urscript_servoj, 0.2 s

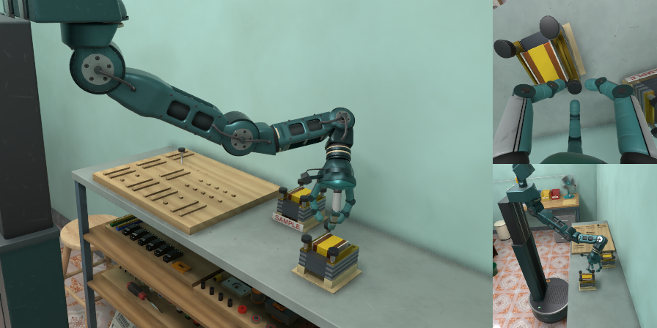R joints 24 56 45 -44 -112 -84, 540 -284 117, -5 -2 -100, 68 73 -5, 37, tips 0 -27 152, 24 14 152, -23 13 152. Torso joints 705. Base. Camera -315 -943 665, 61 71 -36, 77 -64 5
servoj([0.4117, 0.9815, 0.7803, -0.7599, -1.9541, -1.4683])
rq_move(190)
set_thumb([0.000, -0.027, 0.152])
set_index([0.024, 0.014, 0.152])
set_middle([-0.023, 0.013, 0.152])
set_torso([0.705])
set_base([0.000, 0.000, 0.0000])

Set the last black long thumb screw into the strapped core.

servoj([0.3763, 0.9896, 0.8194, -0.7760, -1.9676, -1.5743])
set_thumb([0.000, -0.026, 0.152])
set_middle([-0.023, 0.014, 0.152])
set_base([0.000, 0.000, -0.0001])
